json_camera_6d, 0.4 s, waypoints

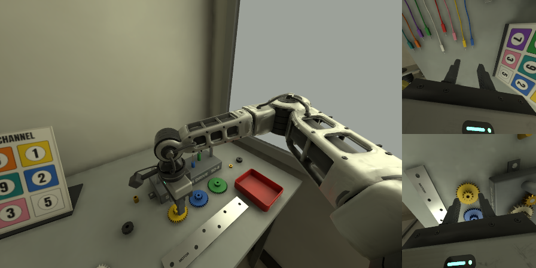R -72 207 400, 0 88 47, -61 -37 70, 42. L -479 177 157, -1 89 46, -24 -45 86, 40. Base. Camera 413, 0 -88 -47
{"right": {"position": [-0.072, 0.207, 0.400], "rotation": [-0.792, 0.287, -0.539, -0.610, -0.370, 0.700], "gripper": 0.042}, "left": {"position": [-0.479, 0.177, 0.157], "rotation": [-0.970, 0.107, -0.218, -0.243, -0.450, 0.859], "gripper": 0.040}, "base": [0.000, 0.000, 0.000]}

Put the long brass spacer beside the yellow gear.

{"right": {"position": [-0.088, 0.091, 0.430], "rotation": [-0.792, 0.288, -0.539, -0.611, -0.370, 0.700], "gripper": 0.042}, "left": {"position": [-0.479, 0.178, 0.157], "rotation": [-0.970, 0.107, -0.219, -0.243, -0.450, 0.859], "gripper": 0.040}, "base": [0.000, 0.000, 0.000]}
